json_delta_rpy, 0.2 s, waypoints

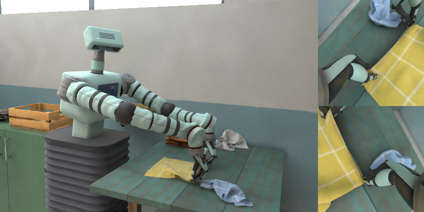R 601 -118 821, -45 -12 -89, 86 21 -46, 0, tips 11 40 104, 19 41 105, 3 37 105. L 593 79 824, -48 -5 -88, -86 20 46, 0, tips 12 -37 104, 18 -42 105, 3 -38 104. Base. Camera 919 -1264 1324, -38 91 -16, 92 39 3

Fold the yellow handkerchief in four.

{"right": {"position": {"x": 5.4, "y": -3.8, "z": -2.0}, "rotation": {"roll": 0.6, "pitch": -1.1, "yaw": -3.6}, "thumb": {"thumb_x": 7.9, "thumb_y": 36.7, "thumb_z": -24.4}, "index": {"index_x": -6.1, "index_y": -26.7, "index_z": -16.7}, "middle": {"middle_x": 1.7, "middle_y": -11.7, "middle_z": -7.6}}, "left": {"position": {"x": -0.2, "y": 0.4, "z": -1.8}, "rotation": {"roll": 0.0, "pitch": -0.6, "yaw": 0.0}, "grip": 0.01, "thumb": {"thumb_x": 6.5, "thumb_y": -36.6, "thumb_z": -24.8}, "index": {"index_x": -4.6, "index_y": 27.5, "index_z": -16.8}, "middle": {"middle_x": 2.1, "middle_y": 11.6, "middle_z": -7.7}}}
